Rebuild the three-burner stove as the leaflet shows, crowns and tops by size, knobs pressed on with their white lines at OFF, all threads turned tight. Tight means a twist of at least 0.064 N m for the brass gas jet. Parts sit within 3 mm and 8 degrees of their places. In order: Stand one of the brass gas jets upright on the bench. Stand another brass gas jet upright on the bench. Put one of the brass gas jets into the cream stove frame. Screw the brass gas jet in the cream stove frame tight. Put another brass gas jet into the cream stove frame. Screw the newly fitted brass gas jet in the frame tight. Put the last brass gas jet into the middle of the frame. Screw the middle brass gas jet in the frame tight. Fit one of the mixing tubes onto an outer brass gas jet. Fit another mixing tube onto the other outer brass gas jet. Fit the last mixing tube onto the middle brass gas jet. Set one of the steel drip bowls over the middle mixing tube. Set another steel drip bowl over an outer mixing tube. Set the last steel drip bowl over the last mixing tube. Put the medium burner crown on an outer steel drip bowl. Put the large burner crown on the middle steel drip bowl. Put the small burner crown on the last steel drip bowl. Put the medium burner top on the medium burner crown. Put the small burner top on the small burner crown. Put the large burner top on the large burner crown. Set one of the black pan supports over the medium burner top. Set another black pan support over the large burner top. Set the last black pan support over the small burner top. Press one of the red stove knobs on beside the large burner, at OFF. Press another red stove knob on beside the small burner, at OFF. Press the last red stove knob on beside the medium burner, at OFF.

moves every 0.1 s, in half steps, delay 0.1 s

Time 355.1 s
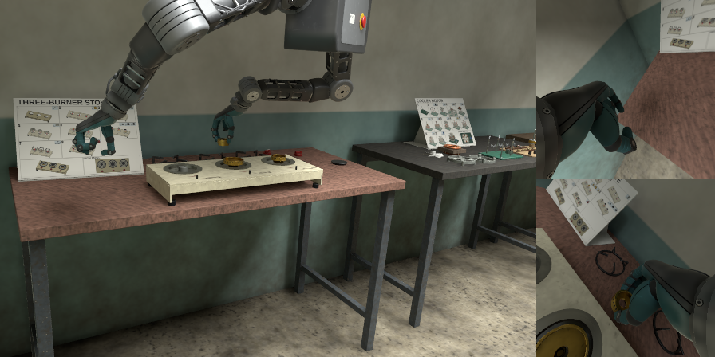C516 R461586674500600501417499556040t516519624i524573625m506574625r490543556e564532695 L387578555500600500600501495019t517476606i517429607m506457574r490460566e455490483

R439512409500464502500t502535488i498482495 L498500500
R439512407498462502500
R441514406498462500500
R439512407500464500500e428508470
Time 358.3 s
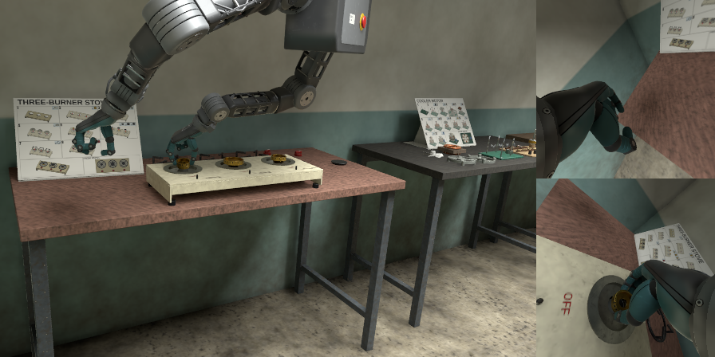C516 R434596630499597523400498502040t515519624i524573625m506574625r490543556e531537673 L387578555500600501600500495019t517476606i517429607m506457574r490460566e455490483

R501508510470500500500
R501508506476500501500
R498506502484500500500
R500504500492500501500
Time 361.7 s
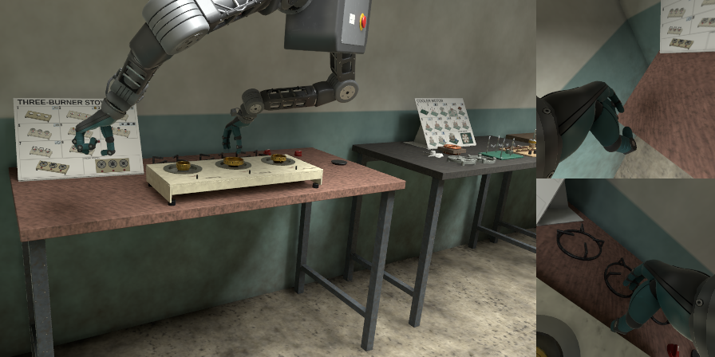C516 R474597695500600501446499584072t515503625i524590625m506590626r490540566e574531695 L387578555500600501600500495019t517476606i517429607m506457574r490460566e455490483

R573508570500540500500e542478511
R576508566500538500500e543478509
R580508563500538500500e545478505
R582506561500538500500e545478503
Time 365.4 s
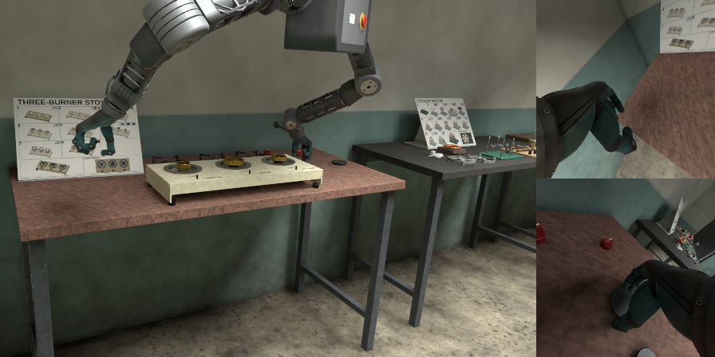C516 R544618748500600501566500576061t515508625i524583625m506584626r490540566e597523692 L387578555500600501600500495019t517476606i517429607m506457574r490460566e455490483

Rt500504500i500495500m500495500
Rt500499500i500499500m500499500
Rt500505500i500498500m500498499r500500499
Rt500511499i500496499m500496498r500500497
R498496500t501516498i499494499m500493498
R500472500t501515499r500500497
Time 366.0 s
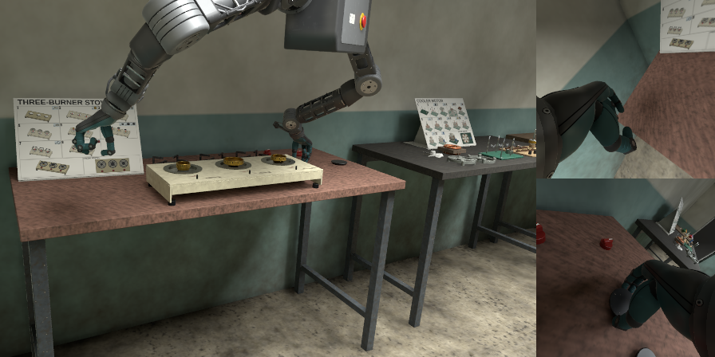C516 R544618748500600501566500576055t515511624i524580625m506581625r490540564e597523692 L387578555500600501600500495019t517476606i517429607m506457574r490460566e455490483

R500440498t501515499i499492500m500491499r500500497
R499410492
R492396481500498500500r500500497e542460513
R483408462500490500500r500500497e540460511
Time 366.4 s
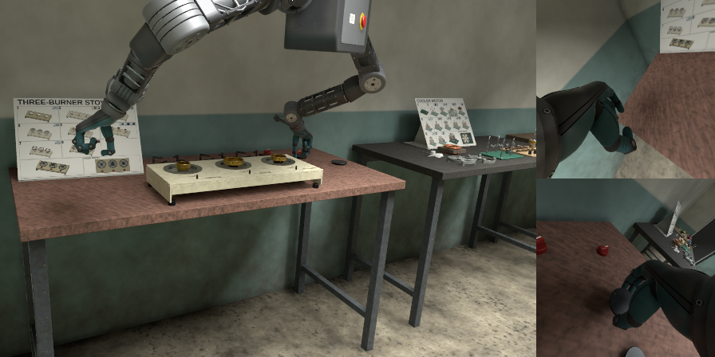C516 R544608747499600501565500576054t515511625i524580626m506580625r490540561e601519692 L387578555500600501600500495019t517476606i517429607m506457574r490460566e455490483

R477430442500478500500e533464506
R471458421500468498500r500501497e526474499
R463476408500462498500e518482498
R458488398500460500500e508492497
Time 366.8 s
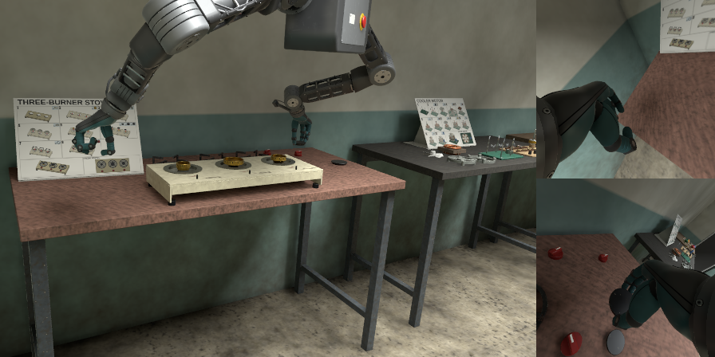C516 R539593736499600501555499584054t515511625i524580626m506580626r490541558e608512694 L387578555500600501600500495019t517476606i517429607m506457574r490460566e455490483

R455492394500460500500r500501499e502500498
R455496391498460500500e496508496
R455496391498460500500e491514495
R455494391498460500500e487518489
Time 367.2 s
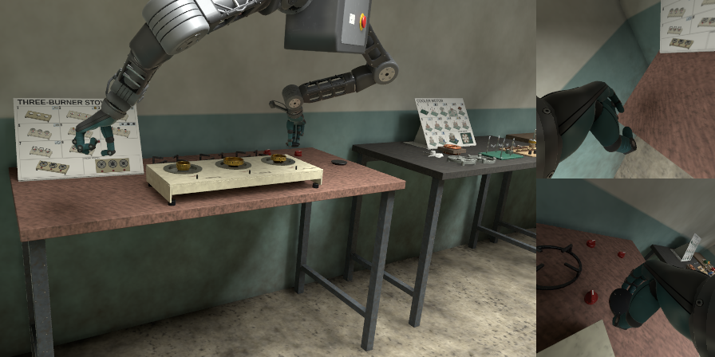C516 R531591715500600501530499595054t515511625i524580626m506580626r490542556e609511693 L387578555500600501600500495019t517476606i517429607m506457574r490460566e455490483

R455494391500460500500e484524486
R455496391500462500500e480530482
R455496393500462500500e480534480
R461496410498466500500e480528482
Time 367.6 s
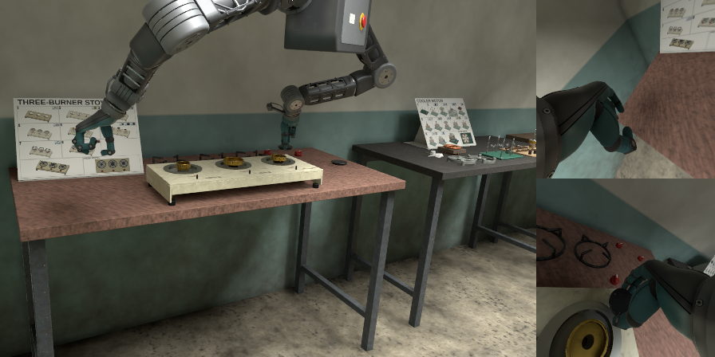C516 R522591693500600502503498600054t515511625i524580626m506580626r490542556e606516690 L387578555500600501600500495019t517476606i517429607m506457574r490460566e455490483

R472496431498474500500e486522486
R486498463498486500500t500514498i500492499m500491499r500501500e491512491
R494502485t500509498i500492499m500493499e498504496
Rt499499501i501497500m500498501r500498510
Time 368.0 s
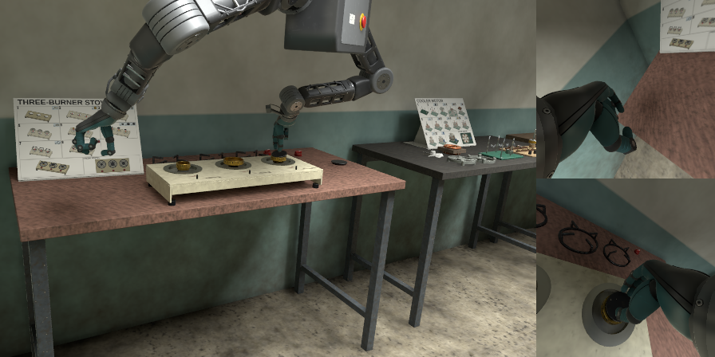C516 R516590679500600501485499599030t516526623i523572625m506571624r490542556e603521687 L387578555500600501600500495019t517476606i517429607m506457574r490460566e455490483

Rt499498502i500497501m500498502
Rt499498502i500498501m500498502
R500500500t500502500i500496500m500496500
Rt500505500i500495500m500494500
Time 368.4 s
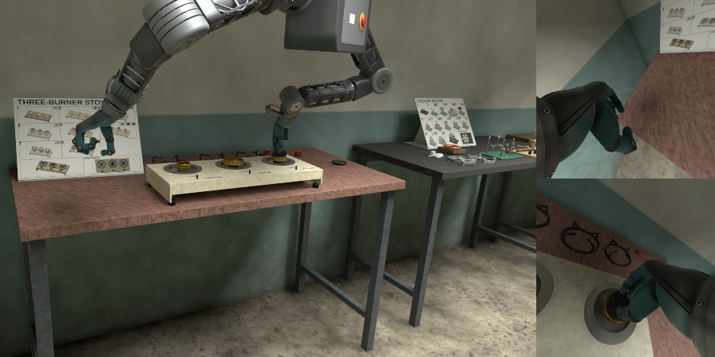C516 R516590678500600501484499599025t515527624i523567626m506567626r490540565e603521687 L387578555500600501600500495019t517476606i517429607m506457574r490460566e455490483

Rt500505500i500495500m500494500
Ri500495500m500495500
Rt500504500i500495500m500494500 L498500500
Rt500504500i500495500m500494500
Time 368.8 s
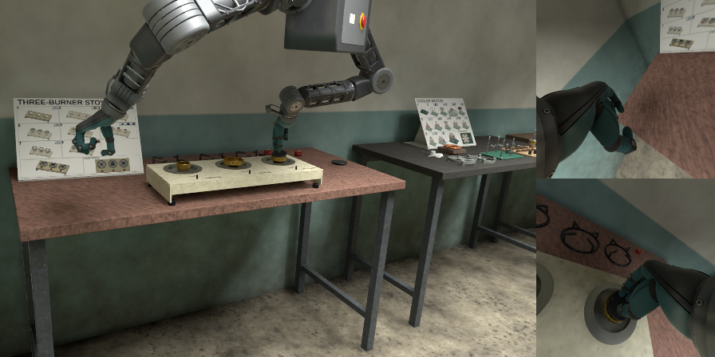C516 R516590678500600501484499599013t515532624i523561626m506560626r490540566e603521687 L387578555500600501600500495019t517476606i517429607m506457574r490460566e455490483

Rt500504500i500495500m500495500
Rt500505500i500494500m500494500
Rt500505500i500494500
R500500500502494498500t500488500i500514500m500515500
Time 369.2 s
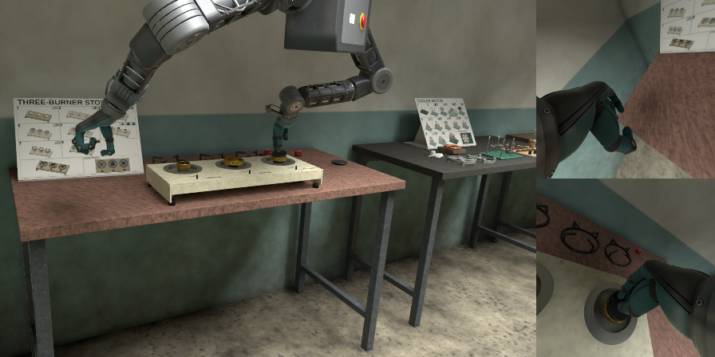C516 R516590678500600501484499599003t515537624i524555626m506554626r490540566e603521687 L387578555500600501600500495019t517476606i517429607m506457574r490460566e455490483

R500500500504484496500t500475500i501524500m500529500
R500498500505476491500t500466500i502534500m500534500
R500498500505470489500i499524500
R500498500507468489500i499515499m500513499
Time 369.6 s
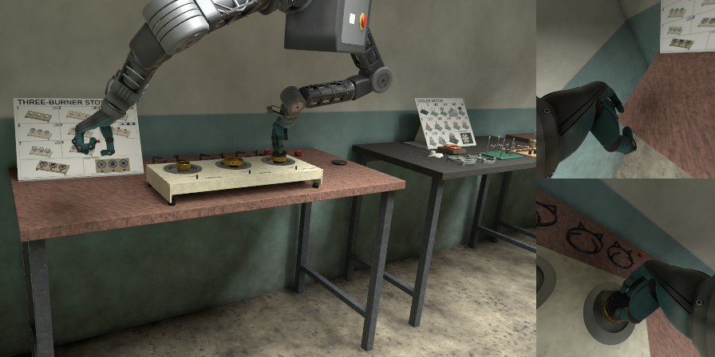C516 R516590678503600503475498597044t515517625i525575626m506577626r490540566e602520689 L387578555500600501600500495019t517476606i517429607m506457574r490460566e455490483

R500498498507466489500
R500498498507468489500
R500498498507468489500
R502498500507470489500
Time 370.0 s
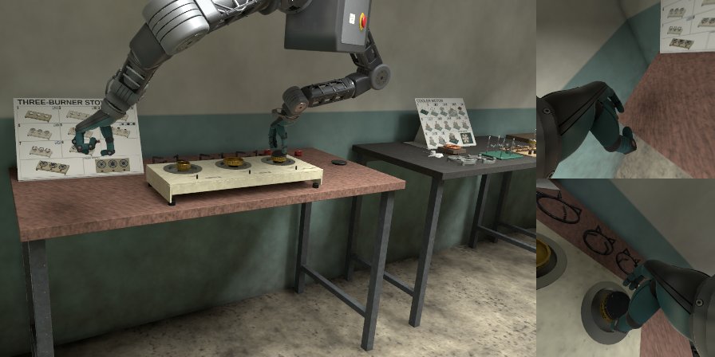C516 R516590678509599509454496589071t515504625i524590625m506590625r490540566e601518694 L387578555500600501600500495019t517476606i517429607m506457574r490460566e455490483

R502498500505472489500
R500500500503480494500
R500500500502490498500
hold
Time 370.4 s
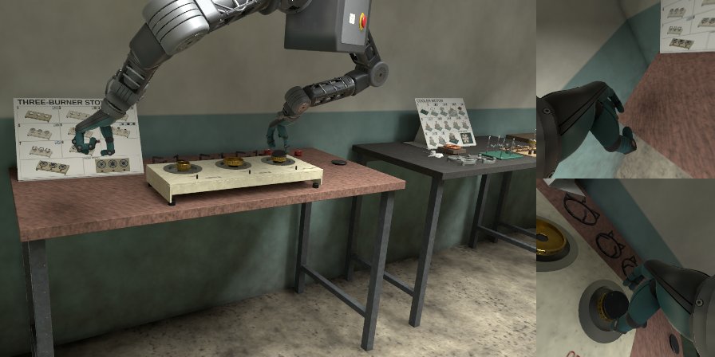C516 R517589679513598515438496578072t515504625i524590625m506590625r490540566e600515698 L387578555500600501600500495019t517476606i517429607m506457574r490460566e455490483

hold
hold
R500512500502500498500
R500522498e491510495
R500528498504500498500
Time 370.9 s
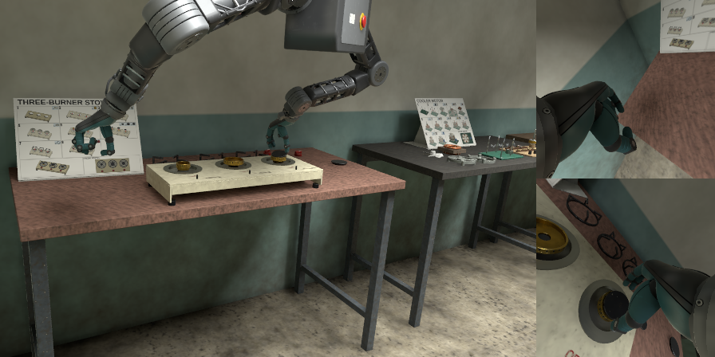C516 R517590679514598516437496578072t515504625i524590625m506590625r490540566e600515698 L387578555500600501600500495019t517476606i517429607m506457574r490460566e455490483

R500524500504500498500
R500518500
R500508500502500500500
hold
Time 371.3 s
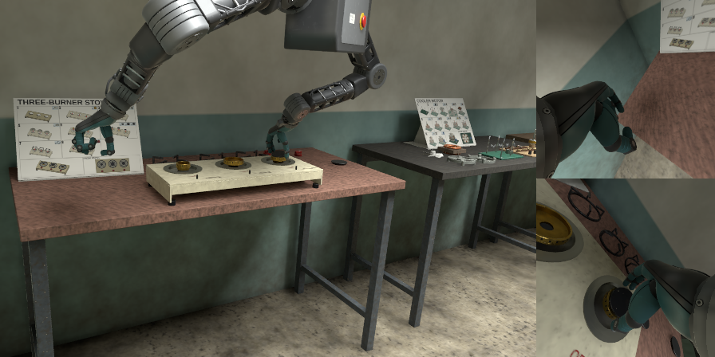C516 R517595678515597518437496578072t515504625i524590625m506590625r490540566e599518696 L387578555500600501600500495019t517476606i517429607m506457574r490460566e455490483

Rt500504500i500495500m500495500
hold
Ri500495500m500495500
Rt500504500i500495500m500495500
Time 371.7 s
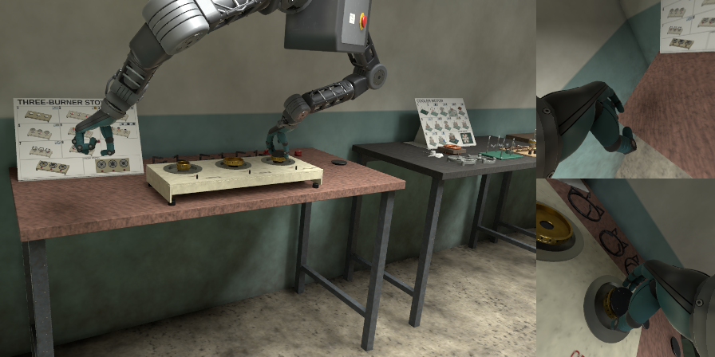C516 R517595679515597519437495578066t515506625i524586625m506587625r490540566e599518696 L387578555500600501600500495019t517476606i517429607m506457574r490460566e455490483

Ri500495500m500495500
Rt500504500i500495500m500495500
Rt500504500i500495500m501500500
Ri500501500m500501500
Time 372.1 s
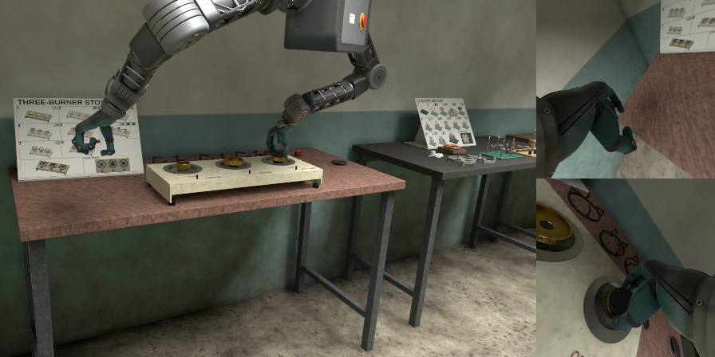C516 R517595679515597519437495578057t515510625i524581625m506582625r490540566e599518696 L387578555500600501600500495019t517476606i517429607m506457574r490460566e455490483

Rt500502500i500499500m500498500
Rt500507499i499495499m500494499r500500498
Rt500512499i499491500m500491499r500500497
Rt500513498i499492499m500492498
R500498498t500515498i499491499m500491498r500500497
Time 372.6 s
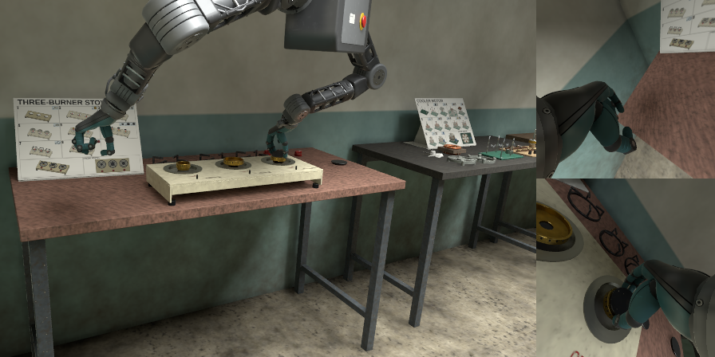C516 R517595679515597519437495578054t516512624i524580625m506581625r490540564e599518696 L387578555500600501600500495019t517476606i517429607m506457574r490460566e455490483

R500492498498500500500r500500497
R500486500494500503500
R500486504487500512500t501515499r500500497
R503490506480500518500
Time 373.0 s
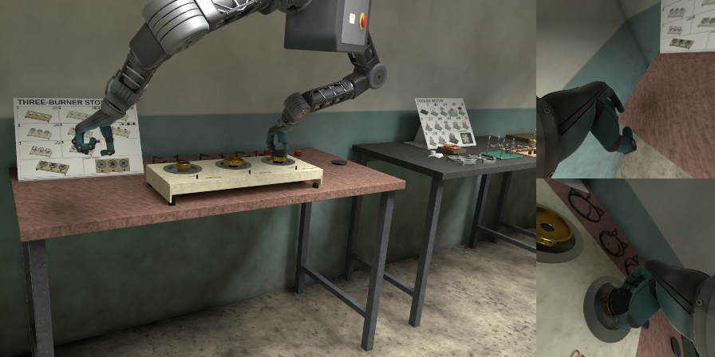C516 R517594678515597517437496578053t515512624i524579625m506580625r490540561e599517697 L387578555500600501600500495019t517476606i517429607m506457574r490460566e455490483

R502494504476500521500
R500494502476500519500r500501498
R500494500485500512500
hold
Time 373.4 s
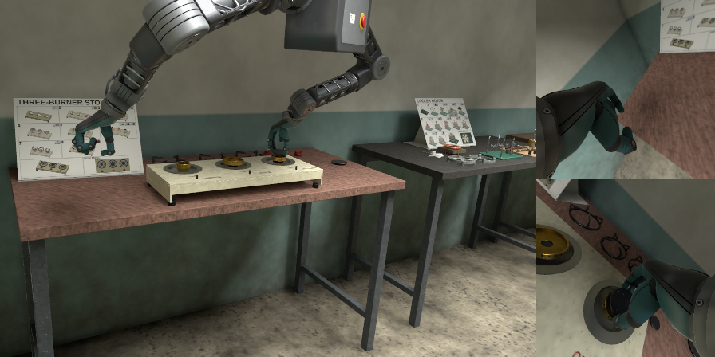C516 R517593678502600502437499578053t515511625i524579625m506580625r490541559e603508703 L387578555500600501600500495019t517476606i517429607m506457574r490460566e455490483

Rt500511498i500493500m500492500r500501498
R500502500t500508499i500493500m500493500
Rt499499501i501498501m500498502r500499509
Rt499498502i501498501m500498502
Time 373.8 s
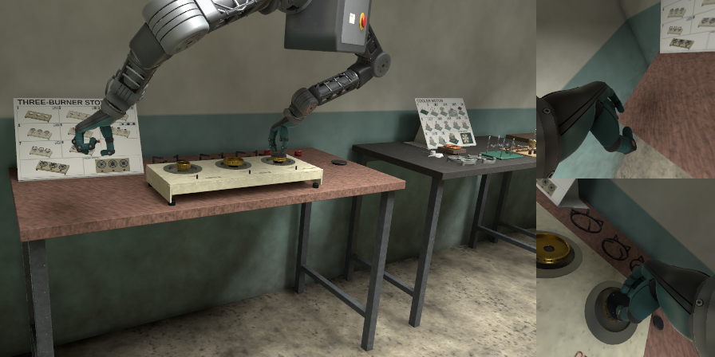C516 R517592678500600500437500578024t516529623i523568625m506569624r490542556e603507704 L387578555500600501600500495019t517476606i517429607m506457574r490460566e455490483

Rt499499502i501498501m500498502
Ri500496500m500495500
Rt500505500i500495500m500494500
Rt500506500i500494500m500494500
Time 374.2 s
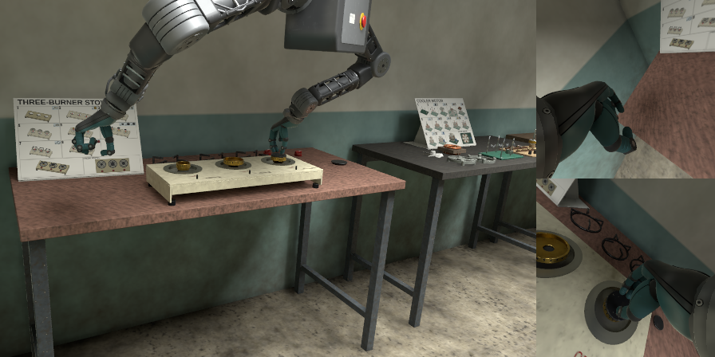C516 R517592678500600500437500578022t515529625i524565626m506566626r490540566e603507704 L387578555500600501600500495019t517476606i517429607m506457574r490460566e455490483

Rt500506500i500495500m500494500
Rt500505500i500494500m500494500
Rt500505500i500494500m500494500
Rt500505500i500494500m500494500
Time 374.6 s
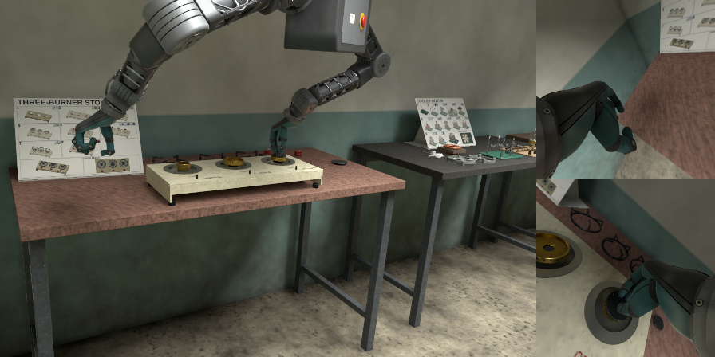C516 R517592678500600500437500578007t515536625i524558626m506558626r490541566e603507704 L387578555500600501600500495019t517476606i517429607m506457574r490460566e455490483

Rt500505500i500494500m500494500
Rt500493500i500505500m500508500
Rt500480500i500517500m500517499
Rt500470500i502533500m500530500
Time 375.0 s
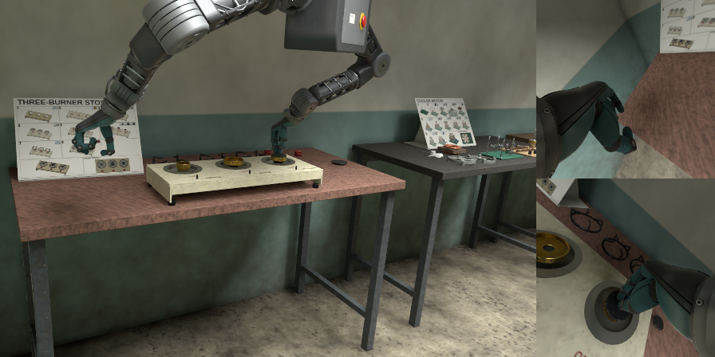C516 R517592678500600500437500578000t515539625i524553626m506553626r490541566e603507704 L387578555500600501600500495019t517476606i517429607m506457574r490460566e455490483

Rt500474500i500527500
Rt500484499i499518499m500518500
hold
hold
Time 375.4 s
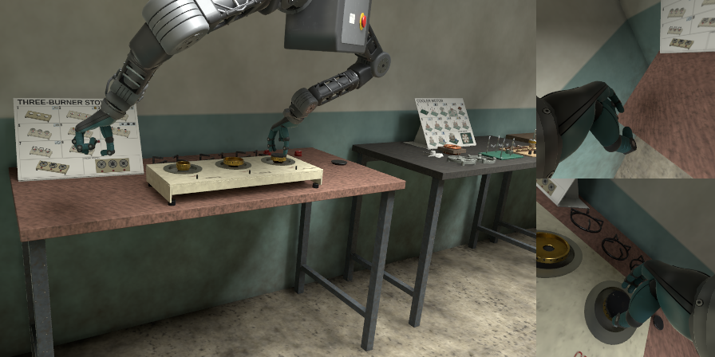C516 R517592678500600500437500578060t515509625i524585626m507583626r490541566e603507704 L387578555500600501600500495019t517476606i517429607m506457574r490460566e455490483

hold
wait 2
R500502498t500496500i500503500m500503500
R500508498
R502514496500500502500
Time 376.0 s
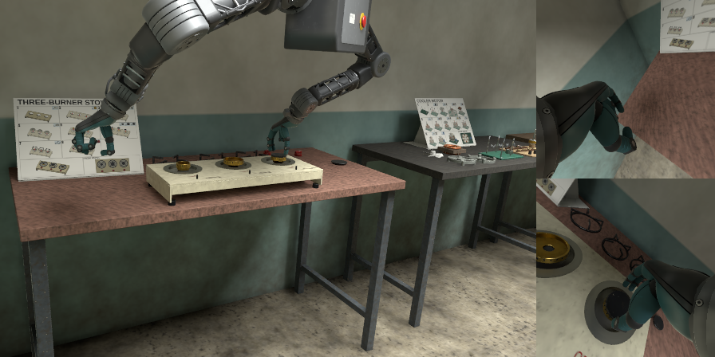C516 R517592678500600500437500578067t515506624i523588625m507588626r490541566e603507704 L387578555500600501600500495019t517476606i517429607m506457574r490460566e455490483

R502520498
R502520498
hold
R498504500
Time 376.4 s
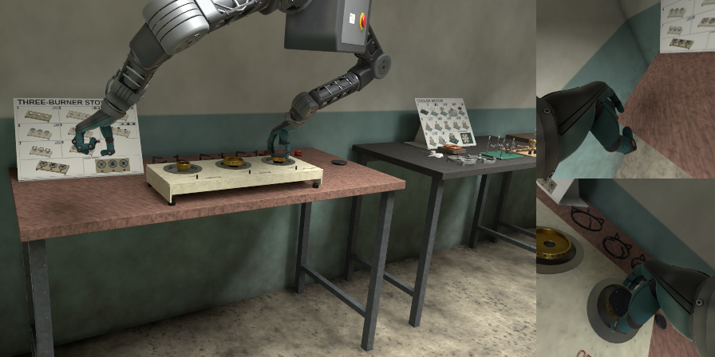C516 R517596678499600500437499578072t515503624i523590625m507590626r490541566e603509702 L387578555500600501600500495019t517476606i517429607m506457574r490460566e455490483

Rt500502500i500498500m500499500
R500500500t500506500i500495500m500495500
Ri500495500
Rt500506500i500495500m500495500
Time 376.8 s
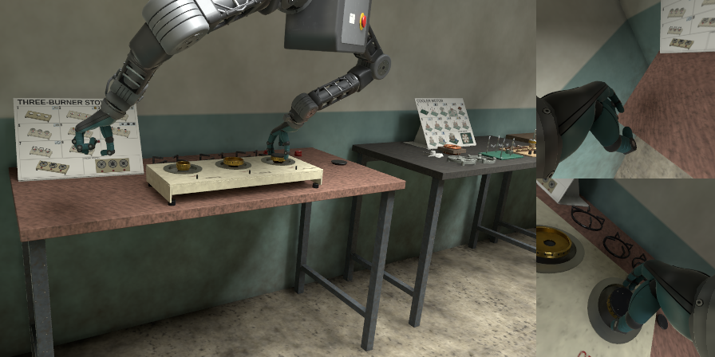C516 R517596678499600500437499578069t515505624i523588625m507589626r490541566e603509702 L387578555500600501600500495019t517476606i517429607m506457574r490460566e455490483

Rt500505500i500495500m500495500
Rt500505500i500495500m500495500
Rt500504500i500495500m500495500
Rt500501500i500499500m500499499
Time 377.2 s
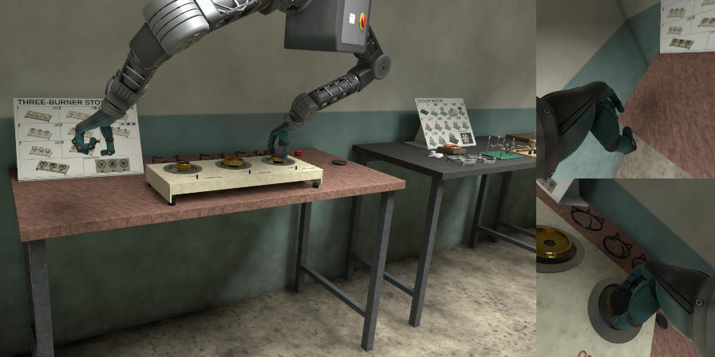C516 R517596678499600500437499578056t515511624i524582625m507583626r490541566e603509702 L387578555500600501600500495019t517476606i517429607m506457574r490460566e455490483

Rt500505500i500498500m500498499r500500499
Rt500510499i500496500m500496499r500500497
Rt500512499i500495500m500494499
R500500500t500512499i499493500m500493499r500500497
R498500502m500492499r500500497
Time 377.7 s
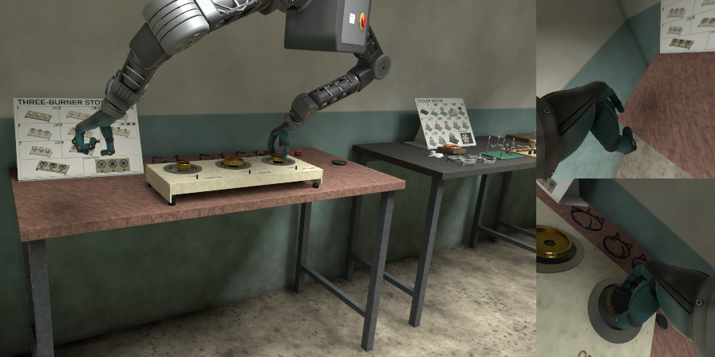C516 R517596678499600500437499578054t515513624i524581625m507582625r490541563e603509702 L387578555500600501600500495019t517476606i517429607m506457574r490460566e455490483

R496500504
Rr500500497
hold
Ri500495499m500494499r500501497 L498500500
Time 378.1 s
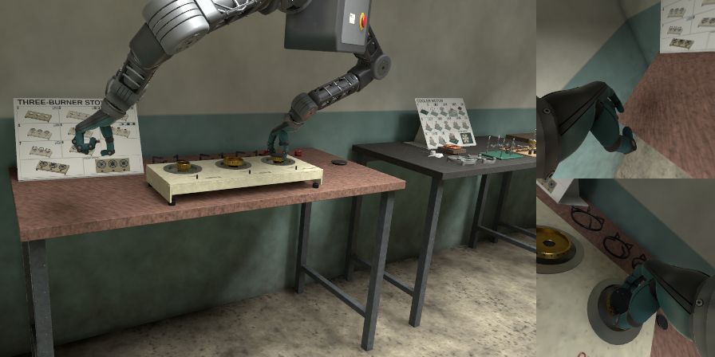C516 R516596678499600500437500578053t515512624i523580626m507581625r490541560e603509702 L387578555500600501600500495019t517476606i517429607m506457574r490460566e455490483

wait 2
Rr500501498
R500500502t500509500i500497500m500496500r500501499
Rt500503500i500499500m500499500r500500501
Rt500499500i500501500m500501500r500499501
Rt500497500i500504500m500504500
Rt500495500i500506500m500506500r500500501
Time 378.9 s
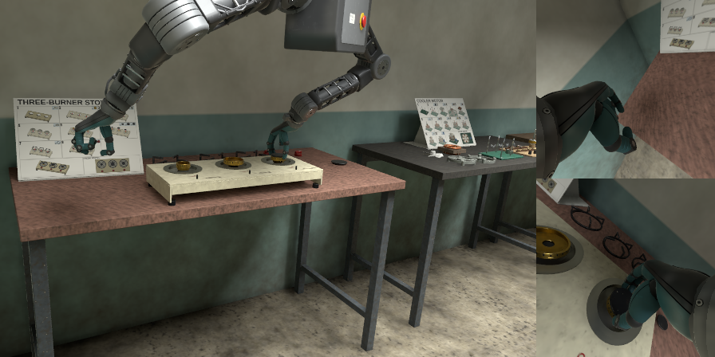C516 R516596678499600500437500578057t515510625i524581625m507582625r490541558e603509702 L386578555500600501600500495019t517476606i517429607m506457574r490460566e455490483

Rt500495500i500506500r500499504
Rt500497500r500499506
Rr500499506
R500494500t500497500i500503500m500503500r500500504
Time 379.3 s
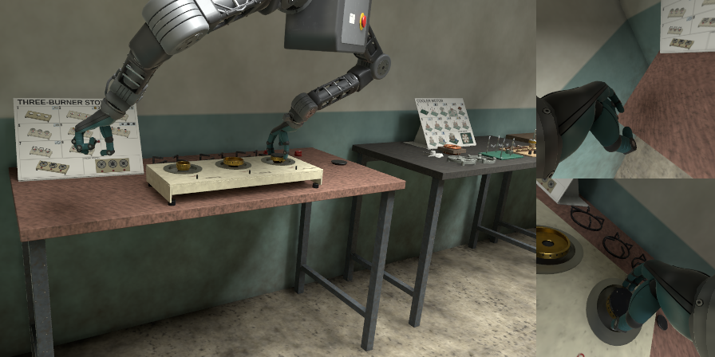C516 R516596679499600500437499578067t515506625i524587625m507587626r490540562e603509702 L386578555500600501600500495019t517476606i517429607m506457574r490460566e455490483

R500472500500502500500r500500503
R500448502500506500500t500501500i500499500m499500500
R505434507500520500500t500506500i500496500m499496500r500500501
R514440514500532500500t500504500i500495500m500495500
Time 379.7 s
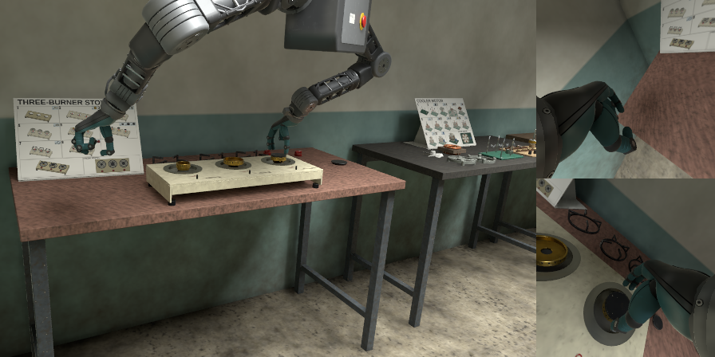C516 R516589679499600500440499580069t515504625i524588625m506589626r490540566e603507704 L386578555500600501600500495019t517476606i517429607m506457574r490460566e455490483

R525464527500540500500t500504500e508488503
R533488538500540498500t500503500i500497500
R538502546500542498500t500499500i500499500
R540506546500542500500t500503500i500498500m500497500
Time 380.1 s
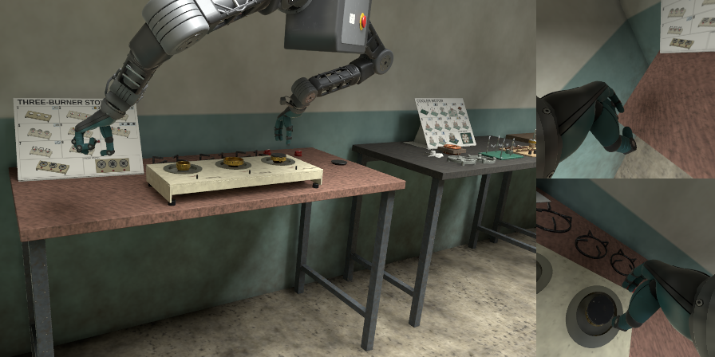C516 R522583685499600500463500593060t515509625i524584625m507585626r490540566e605504705 L386578555500600501600500495019t517476606i517429607m506457574r490460566e455490483

R540506546500542500500t499500500i500501500m500499500
R540504546502540500500
R538504548502540498500t500499500m500501500 L500500500
R540506546500540498500e510486499
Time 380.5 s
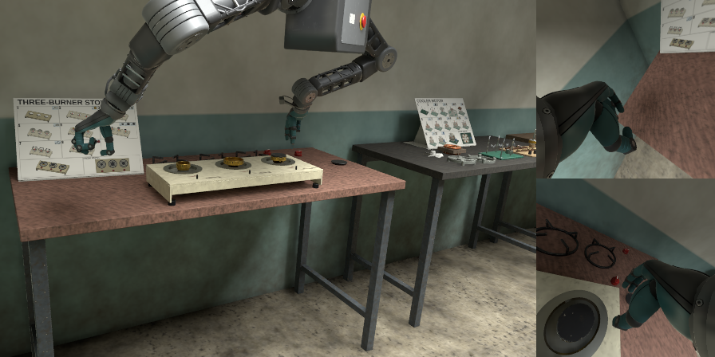C516 R529584694499600500491500600059t515510625i524584625m507583626r490540566e608501704 L386578555500600501600500495019t517476606i517429607m506457574r490460566e455490483

R540506546500542500500e510486501
R540504546500542500500
R540506546500542500500
R538506546500540498500
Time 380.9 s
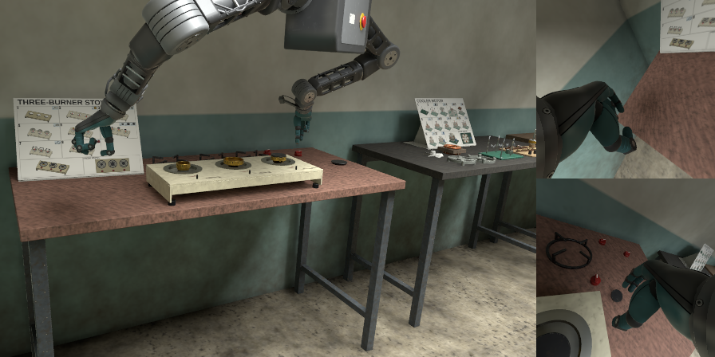C516 R537585703499600500520501598060t515509625i524584625m507584626r490540566e610498704 L387578555500600501600500495019t517476606i517429607m506457574r490460566e455490483

R537508544502540498500
R533512540502540500500e508510481
R530522533500540500500e506518479
R526534529500538500500e499530476
